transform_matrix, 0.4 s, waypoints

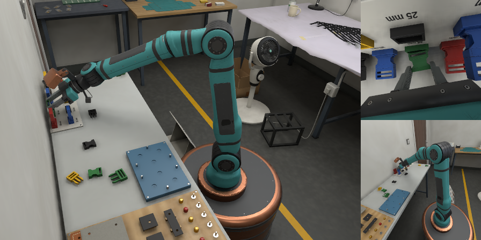R 584 -604 914, 77 -40 -49, 41 91 -10, 46. Base. Camera 1007 482 1632, -61 -51 -60, -66 75 4
matrix: -0.484 0.406 0.775 0.584 0.117 0.908 -0.403 -0.604 -0.867 -0.104 -0.487 0.914; gripper: 0.046
base: 0.000 0.000 0.000

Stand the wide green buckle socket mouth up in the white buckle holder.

matrix: -0.399 0.413 0.819 0.579 0.132 0.909 -0.395 -0.606 -0.908 -0.050 -0.417 0.900; gripper: 0.036
